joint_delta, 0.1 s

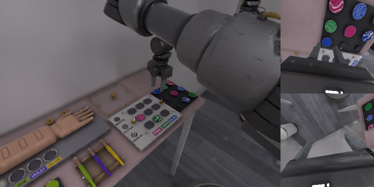R joints 120 36 -117 109 -75 20 159, 506 -280 229, 0 0 -100, 0 100 0, 110. L joints 97 12 -118 89 -64 8 -86, 544 125 53, -1 0 -100, -96 -30 1, 43. Torso joints 720. Base. Camera 21 497 521, 69 -37 -63, -45 -89 2

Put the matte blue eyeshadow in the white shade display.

R500500500501500500500500 L493495497488505496495500 B500500500
